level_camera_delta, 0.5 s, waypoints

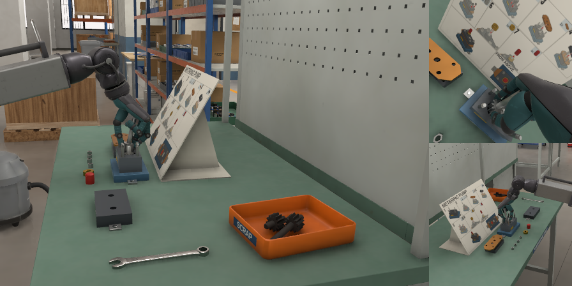R -225 305 1116, -22 97 -7, 90 23 37, 23, tips 15 27 121, 24 65 123, 5 66 122, -8 29 64, -17 31 56. Base. Camera 388, 1 26 97, 100 -3 0

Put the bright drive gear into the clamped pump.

R502501501505493490485t504527489i497482495m500489495r500500499l501500501 B500500500
